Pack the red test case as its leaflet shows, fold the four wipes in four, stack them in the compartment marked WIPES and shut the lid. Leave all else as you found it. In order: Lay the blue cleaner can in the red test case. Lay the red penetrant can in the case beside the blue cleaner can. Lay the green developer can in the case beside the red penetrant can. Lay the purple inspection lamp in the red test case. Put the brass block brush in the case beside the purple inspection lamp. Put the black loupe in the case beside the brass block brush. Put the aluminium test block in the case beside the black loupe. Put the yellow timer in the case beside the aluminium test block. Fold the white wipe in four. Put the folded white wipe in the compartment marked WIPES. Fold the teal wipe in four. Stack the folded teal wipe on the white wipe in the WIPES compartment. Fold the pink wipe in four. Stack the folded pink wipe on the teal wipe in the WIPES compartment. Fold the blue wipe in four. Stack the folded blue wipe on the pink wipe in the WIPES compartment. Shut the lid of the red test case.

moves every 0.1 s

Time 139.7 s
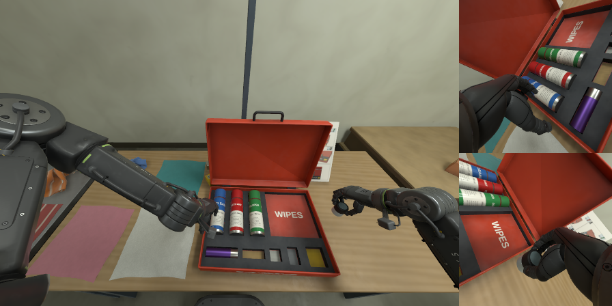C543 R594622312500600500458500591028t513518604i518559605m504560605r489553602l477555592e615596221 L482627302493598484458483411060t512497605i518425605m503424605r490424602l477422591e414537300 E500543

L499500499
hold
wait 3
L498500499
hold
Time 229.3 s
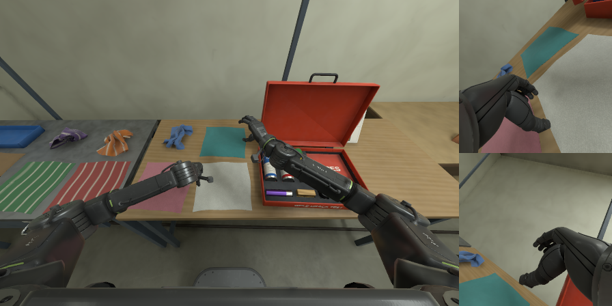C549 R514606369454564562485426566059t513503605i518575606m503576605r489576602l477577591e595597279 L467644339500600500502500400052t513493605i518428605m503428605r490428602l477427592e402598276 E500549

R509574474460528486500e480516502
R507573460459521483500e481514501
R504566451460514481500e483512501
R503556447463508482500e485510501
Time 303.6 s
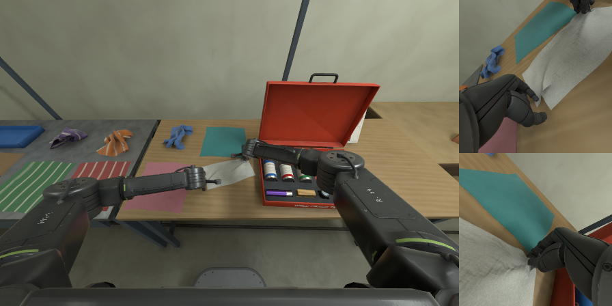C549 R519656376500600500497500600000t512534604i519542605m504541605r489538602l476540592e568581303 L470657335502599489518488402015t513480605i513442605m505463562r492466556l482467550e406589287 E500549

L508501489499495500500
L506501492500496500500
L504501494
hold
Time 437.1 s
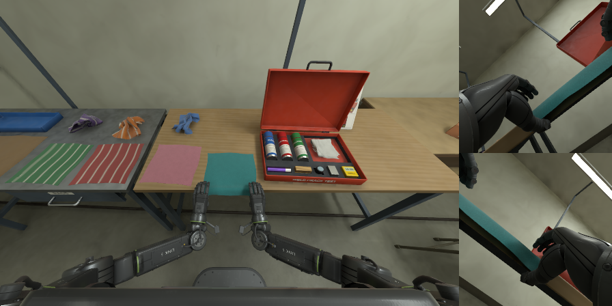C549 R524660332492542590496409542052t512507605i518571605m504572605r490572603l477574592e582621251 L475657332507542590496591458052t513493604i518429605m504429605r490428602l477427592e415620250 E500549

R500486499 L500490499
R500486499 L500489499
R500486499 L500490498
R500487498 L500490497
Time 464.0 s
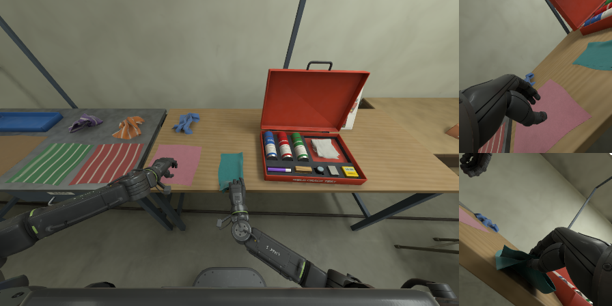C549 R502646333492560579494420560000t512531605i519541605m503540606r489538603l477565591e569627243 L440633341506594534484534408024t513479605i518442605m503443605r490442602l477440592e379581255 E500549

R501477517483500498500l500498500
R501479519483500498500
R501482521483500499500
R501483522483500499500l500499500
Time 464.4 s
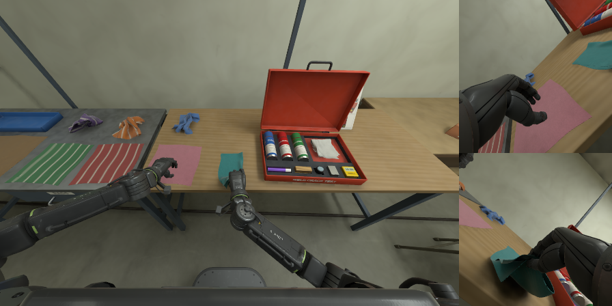C549 R502640339494575566493434574000t512531605i519541605m503540606r489538603l477564591e568626247 L441633341506594534484534408024t513479605i518442605m503443605r490442602l477440592e379581255 E500549

R501485523483500498500
R501485523483500498500l500499500
R501485524483500498500l500499500
R500486524482499499500e492487540
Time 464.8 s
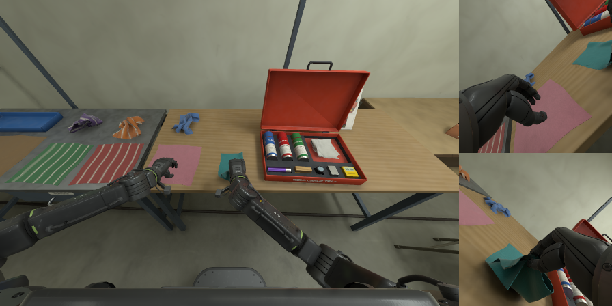C549 R502636347495586551492449586000t512531605i519541605m503540606r489538603l477563591e565624258 L441633341506594534484534408024t513479605i518442605m503443605r490442602l477440592e379581255 E500549

R501489524483500499500l500499500e491485540
R501493524483500499500e490484537
R501497523484500498500
R501502523484500498500l500499500
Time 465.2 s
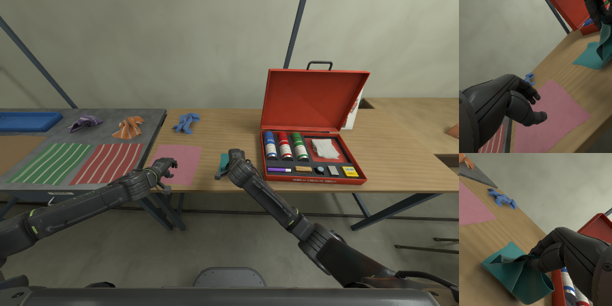C549 R502634354497594533491467594000t512531605i519541605m503540606r489538603l477562591e562619270 L441633340506594534484534408024t513479605i518442605m503443605r490442602l477440592e379581255 E500549

R501506523484500499500
R501509524484500499500e487482530
R501510524484500499500l500499500e491477533
R501511524485500499500e493473535
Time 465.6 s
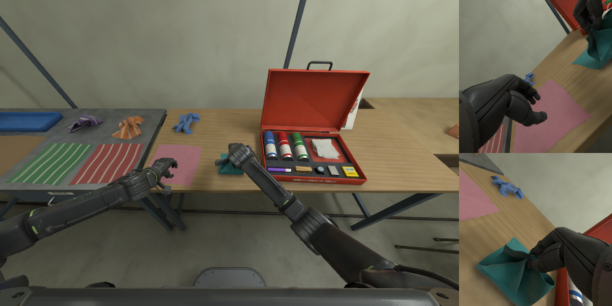C549 R502637362499599515491485598000t512531605i519541605m503540606r489538603l477561591e558614279 L441633340506594534484534408024t513479605i518442605m503443605r490442602l477440592e379581255 E500549

R502512523485500499500e494471534
R502513522486500499500l500499500e492471532
R502514520487500499500e490471529
R502516520488500499500e486472525
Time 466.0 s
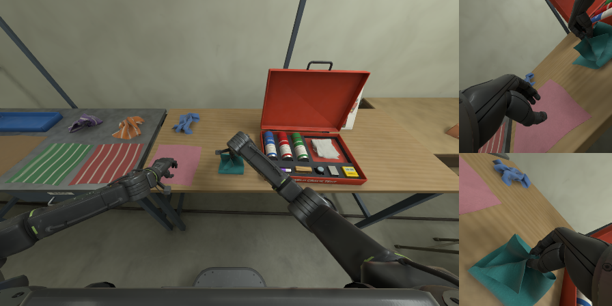C549 R502641368500600500490500600000t512531605i519541605m503540606r489538603l476560591e555604290 L441633340506594534484534408024t513479605i518442605m503443605r490442602l477440592e379581255 E500549

R503517520489501499500e480474522
R502518518489501499500
R501518516490500499500
R501516513492500500500
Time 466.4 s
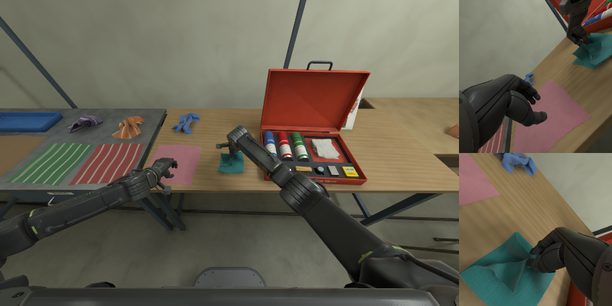C549 R503647374501599486491514599000t512531605i519541605m503540606r489538603l476560591e548596296 L441633340506594534484534408024t513479605i518442605m503443605r490442602l477440592e379581255 E500549

R501513510494500500500e476476513
R502509506
R502504503
hold
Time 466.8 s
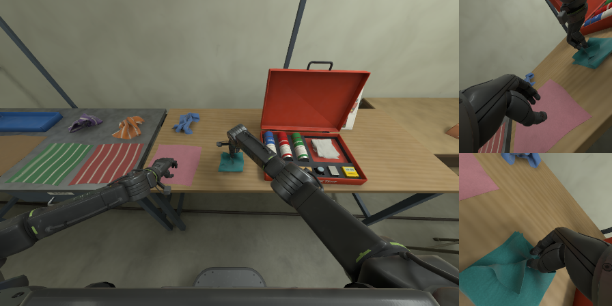C549 R503652378501598479491521597000t512531605i519541605m503540606r489538603l476560591e542590299 L441633340506594534484534408024t513479605i518442605m503443605r490442602l477440592e379581255 E500549

hold
R501499499
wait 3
Rt501506497i499500499m500502499r499506501l500501500
Rt500493499i500513501m500512500r499516501l500504500
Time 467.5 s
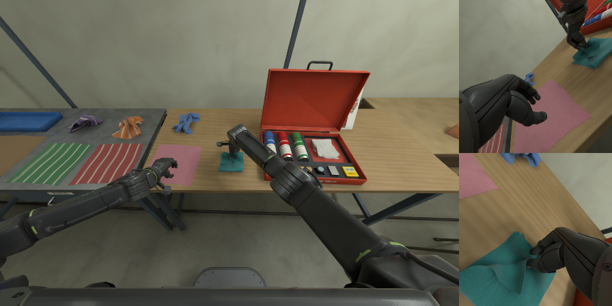C549 R503652378502598480491521597000t512532605i519542605m503540606r489539603l476560591e542590299 L441633340506594534484534408024t513479605i518442605m503443605r490442602l477440592e379581255 E500549

Rt500484500i499518501m500520501r500521501l500506500
Rt500482501i499520500m501520500r501518499
Rt500489500i499512499m501513499r501508499l501502500
Rr500506499
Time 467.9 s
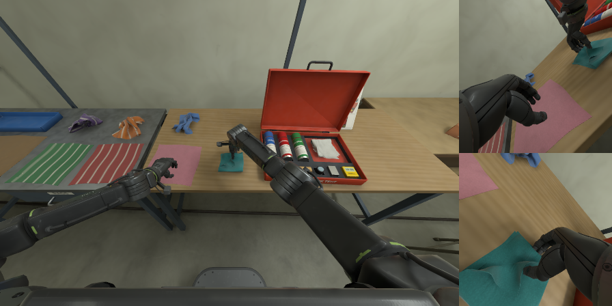C549 R503652378502598480491521597030t512517605i518561606m503560606r489560603l476565591e542590299 L441633340506594534484534408024t513479605i518442605m503443605r490442602l477440592e379581255 E500549

hold
hold
Rr500501500
hold
Re500495503
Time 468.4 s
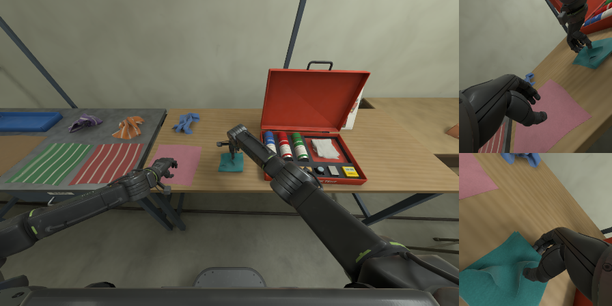C549 R503652378502598480491521597036t512515604i518564605m503563605r489564602l477566592e542590299 L441633340506594534484534408024t513479605i518442605m503443605r490442602l477440592e379581255 E500549

R501498499
R501497499502500500500
R501497499503500500500
R501497500505500500500
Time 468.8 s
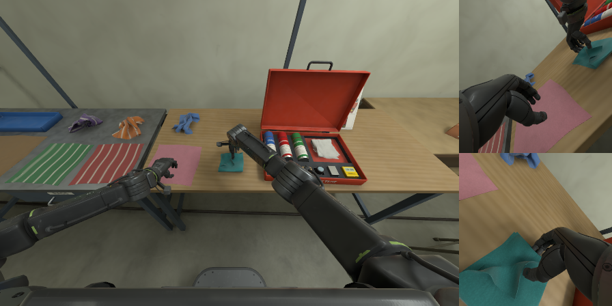C549 R503651378502598481491519598036t512515604i518564605m503563605r489564602l477566591e543590300 L441633340506594534484534408024t513479605i518442605m503443605r490442602l477440592e379581255 E500549

R501497501506500501500
R501495503508500501500
R501494504509500501500
R501492504509500501500
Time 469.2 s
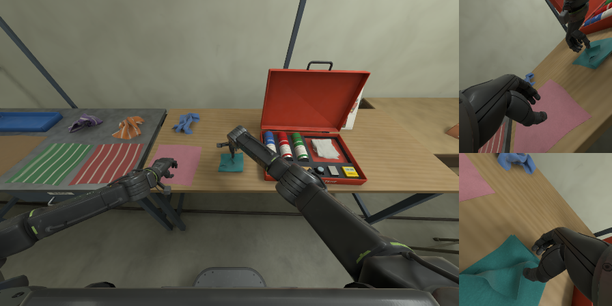C549 R503650379501599488491512599036t512515604i518564605m503563605r489564602l477566591e547592299 L441633340506594534484534408024t513479605i518442605m503443605r490442602l477440592e379581255 E500549

R500490503508500501500
R500488502507500501500
R500487502507500501500
hold
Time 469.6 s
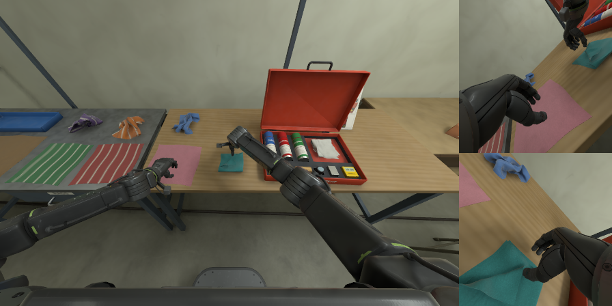C549 R503647381500600498491502600036t512515604i518564605m503563605r489564602l477566592e550593298 L441633340506594534484534408024t513479605i518442605m503443605r490442602l477440592e379581255 E500549

R501494500
hold
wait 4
R502500499
hold
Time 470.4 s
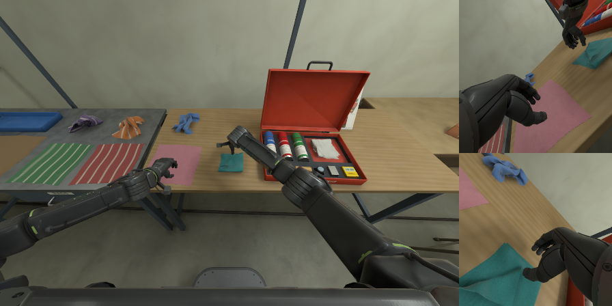C549 R503646382500600500491500600036t512515604i518564605m503563605r489564602l477566592e551594298 L441633340506594534484534408024t513479605i518442605m503443605r490442602l477440592e379581255 E500549

hold
R502499498
hold
hold
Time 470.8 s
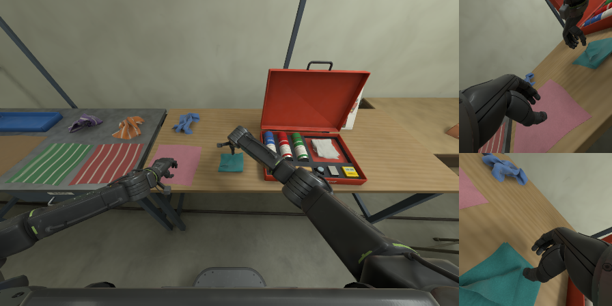C549 R503646382500600500491500600036t512515604i518564605m503563605r489564602l477566592e551594298 L441633340506594534484534408024t513479605i518442605m503443605r490442602l477440592e379581255 E500549

R501499499
R501499498
R503499493498497499500
R505498487495493499500
R508498479492489498500
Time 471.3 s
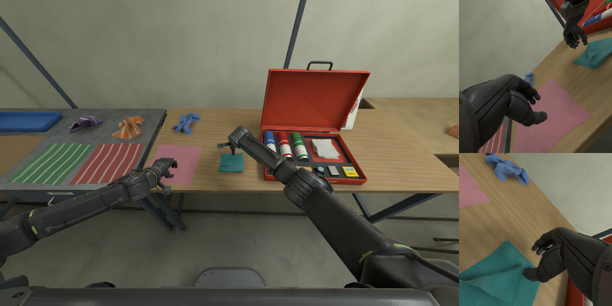C549 R504646380501600498488502599036t512515604i518564605m503563605r489564602l477566592e553594298 L441633340506594534484534408024t513479605i518442605m503443605r490442602l477440592e379581255 E500549

R510497474490486498500e522501499
R510498471488484498500
R509499471487483497500
R506502473487482496500
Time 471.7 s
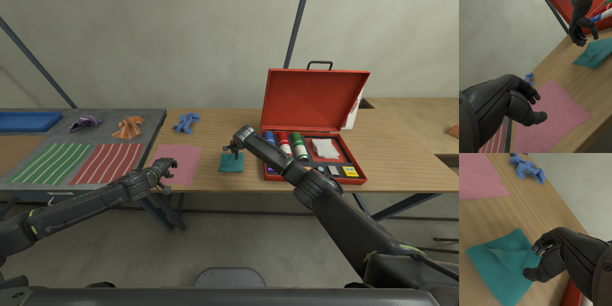C549 R506645372504599488475513596036t512515604i518564605m503563605r489564602l477566592e559595297 L441633340506594534483534408024t513479605i518442605m503443605r490442602l477440592e379581255 E500549

R504504476488481496500e506492505
R501506480489483496500e501490506
R501508485491486496500e498491506
R501510490494491497500e495495504
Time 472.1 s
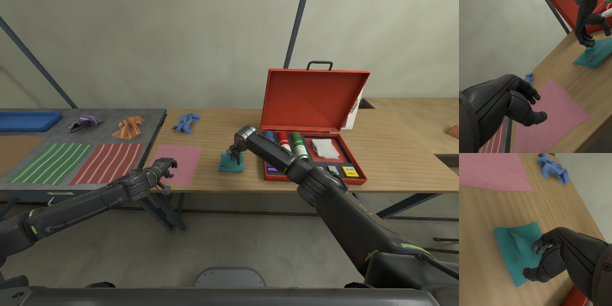C549 R507647364513596476456528585036t512515604i518564605m503564605r489564602l477566592e561593298 L440633340506594534484534408024t513479605i518442605m503443605r490442602l477440592e379581255 E500549

R501511494
R500510498
R498509500500500501500
R495506503501502501500
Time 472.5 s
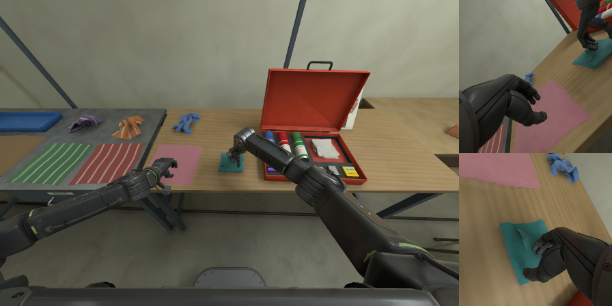C549 R507651363516595474453531583036t512515604i518564605m503564605r489564602l477566592e560593298 L441633340506594534484534408024t513479605i518442605m503443605r490442602l477440592e379581255 E500549

R492504505501504501500
R491502506501505501500
R490500507502505501500
R490500507502505501500
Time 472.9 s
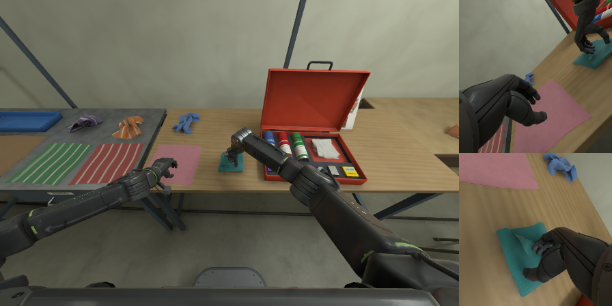C549 R504652365513596474456529585036t512515604i518564605m503564605r489564602l477566592e555592299 L441633340506594534484534408024t513479605i518442605m503443605r490442602l477440592e379581255 E500549

R490500507502505501500
R490500507502505501500
R489500507502504501500
R489500508502505501500
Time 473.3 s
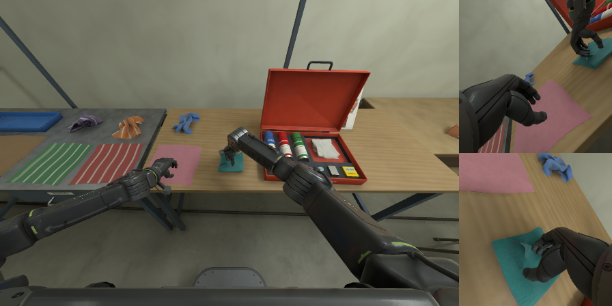C549 R500652368511596475461527588036t512515604i518564605m503564605r489564602l477566592e550591300 L441633340506594534484534408024t513479605i518442605m503443605r490442602l477440592e379581255 E500549

R489500508503505501500
R489500508503505501500
R490500507502505501500
R489500507502505501500e478488503
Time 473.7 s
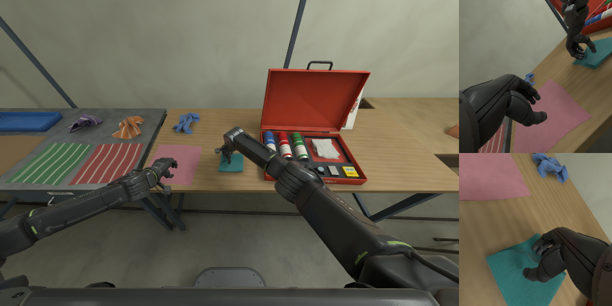C549 R496653371508597477465525590036t512515604i518564605m503563605r489564602l477566592e544589300 L441633340506594534484534408024t513479605i518442605m503443605r490442602l477440592e379581255 E500549

R490499507502505500500e477486503
R489499507502504500500e475484501
R490498507502504501500
R490498507502504501500
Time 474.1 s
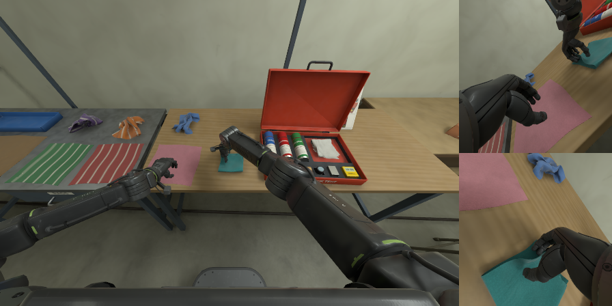C549 R492653374507597478470523593036t512515604i518564605m503563605r489564602l477566592e537585301 L441633340506594534484534408024t513479605i518442605m503443605r490442602l477440592e379581255 E500549

R491497507502504501500
R491495505503503500500
R492492505504503500500
R495486505506502501500
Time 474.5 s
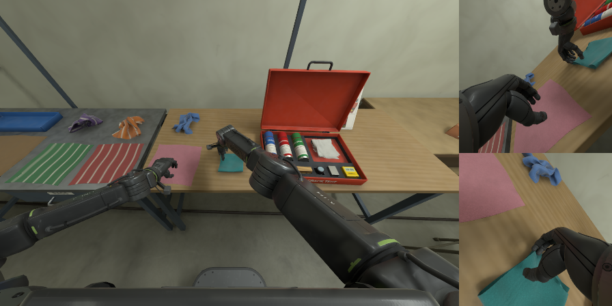C549 R489652377505598480473520594036t512515604i518564605m503563605r489564602l477566592e526580300 L441633340506594534484534408024t513479605i518442605m503443605r490442602l477440592e379581255 E500549

R497482504507501502500e533506508
R500482502508500502500e541506511
R501485498506500502500e532501509
R500490497e518499504
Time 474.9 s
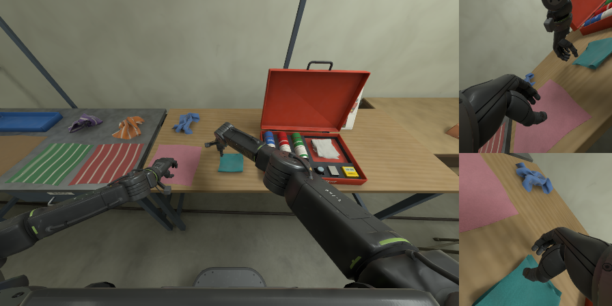C549 R488647379504599488474512596036t512515604i518564605m503563605r489564602l477566592e536581303 L441633340506594534483534408024t513479605i518442605m503443605r490442602l477440592e379581255 E500549

R500494497502500501500e508499502
hold
hold
hold
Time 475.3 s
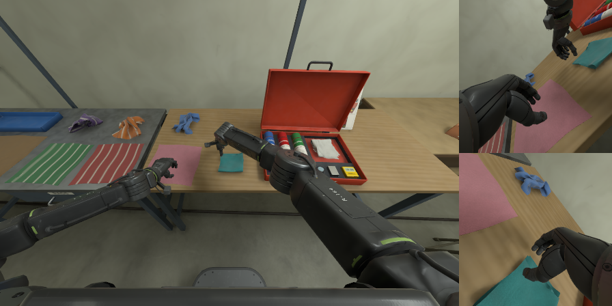C549 R488646379503599490474510596036t512515604i518564605m503563605r489564602l477566592e539581303 L441633340506594534484534408024t513479605i518442605m503443605r490442602l477440592e379581255 E500549

hold
hold
hold
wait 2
R507499497501503500500
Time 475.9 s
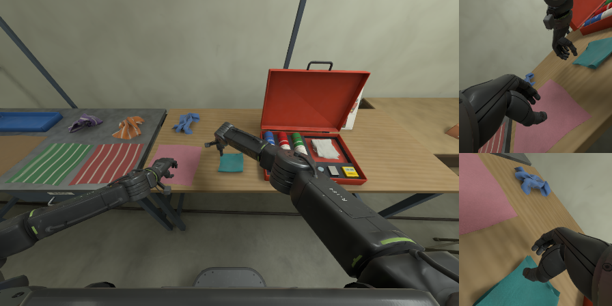C549 R488646379503599490474510596036t512515604i518564605m503563605r489564602l477566592e539581303 L441633340506594534484534408024t513479605i518442605m503443605r490442602l477440592e379581255 E500549

R514500495502506501500
R523501493503510501500
R528502493504513501500
R530503493504514501500
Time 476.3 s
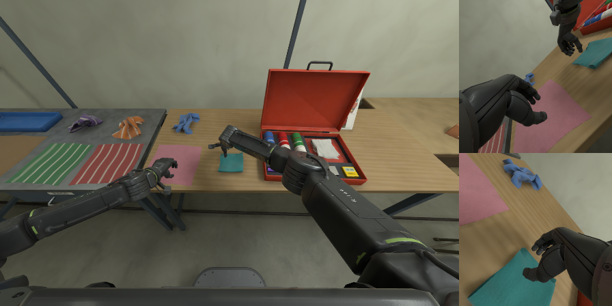C549 R494646377501600493485507599036t512515604i518564605m503563605r489564602l477566592e548583304 L441633340506594534483534408024t513479605i518442605m503443605r490442602l477440592e379581255 E500549

R529504493504513501500
R523508494505511501500
R516511495505509500500
R509514496504506500500
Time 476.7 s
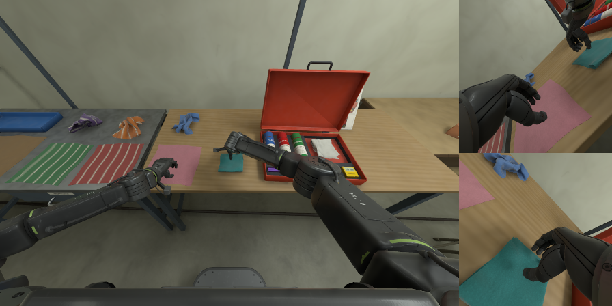C549 R501649376500600499498501600036t512515604i518564605m503563605r489564602l477566592e556586302 L441633340506594534483534408024t513479605i518442605m503443605r490442602l477440592e379581255 E500549

R505515497503504500500
R503514498
R502513499
R502511498501500500500
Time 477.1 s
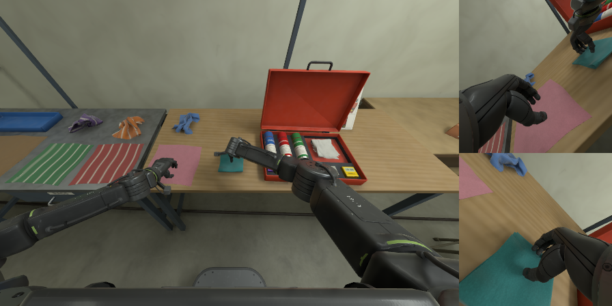C549 R502654376500600501500499600036t512515604i518564605m503563605r489564602l477566592e555589301 L441633340506594534484534408024t513479605i518442605m503443605r490442602l477440592e379581255 E500549

R501508498
R501504496
R500501492e504499501
R501501488500499500500
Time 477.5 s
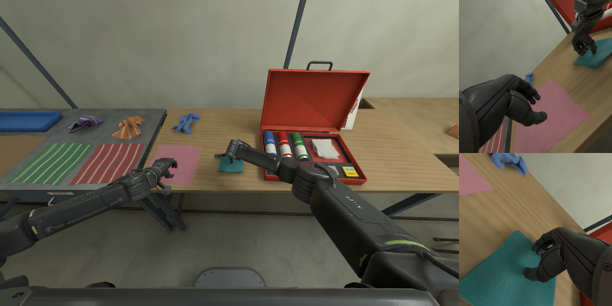C549 R502655375500600502500498600035t512516604i518564605m503564605r489564602l477566592e555590301 L441633340506594534484534408024t513479605i518442605m503443605r490442602l477440592e379581255 E500549

R501500484
R502500481
R501501478500499500500
R501501476500498500500t500498500
